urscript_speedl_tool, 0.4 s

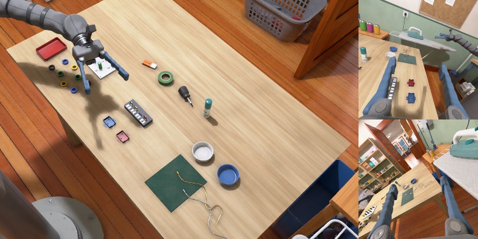R -29 916 96, 76 19 62, 51 41 -76, 124. L -197 954 736, 53 16 -83, -82 -14 -55, 124. Camera 1159, 4 85 53, 100 -4 0

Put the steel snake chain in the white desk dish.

speedl(in_tool([0.000, 0.000, 0.000, 0.00, 0.00, 0.00]), a=5) # right
rq_move(0) # right
speedl(in_tool([-0.002, -0.010, 0.053, 0.03, -0.06, 0.00]), a=5) # left
rq_move(82) # left
